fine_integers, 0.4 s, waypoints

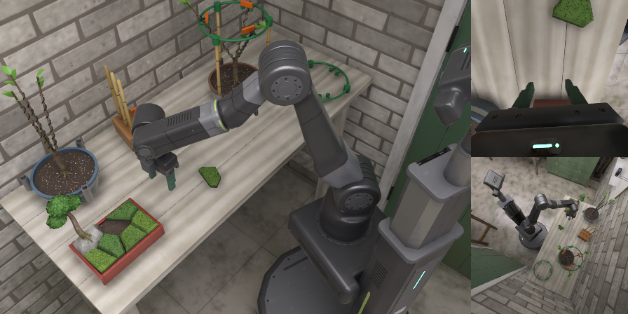R 349 441 83, 0 0 -100, -90 -43 0, 62. Base. Camera -442 607 1062, 59 -30 -75, -47 -88 -2
34894,44090,8295,-26540,16787,65,6228,0,0,0

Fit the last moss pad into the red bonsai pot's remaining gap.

36023,37768,7868,-29929,9538,8,6228,1,-3,0
